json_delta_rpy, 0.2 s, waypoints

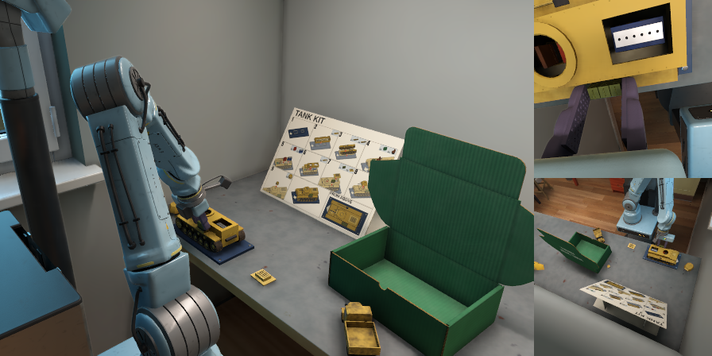R 338 314 77, 35 1 -94, 0 -100 -1, 33. Camera -233 -529 663, 62 67 -41, 73 -68 1

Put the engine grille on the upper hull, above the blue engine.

{"arm": {"position": {"x": 0.8, "y": -2.1, "z": 10.0}, "rotation": {"roll": 0.0, "pitch": 0.0, "yaw": 0.5}}}
